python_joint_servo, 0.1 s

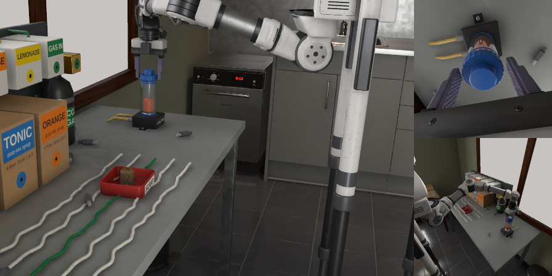R joints -16 109 101 83 70 82 -150, 765 -248 179, 0 0 -100, -100 6 0, 67. Torso joints 630. Base. Camera 270 1542 547, 15 -94 -30, -98 -17 4
arm.servo_j([-0.272, 1.902, 1.766, 1.448, 1.215, 1.432, -2.627])
arm.gripper.move(0.067)
torso.move(0.630)
base.move(0.000, 0.000, 0.000)

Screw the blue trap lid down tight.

arm.servo_j([-0.271, 1.900, 1.767, 1.444, 1.211, 1.432, -2.635])
arm.gripper.move(0.045)
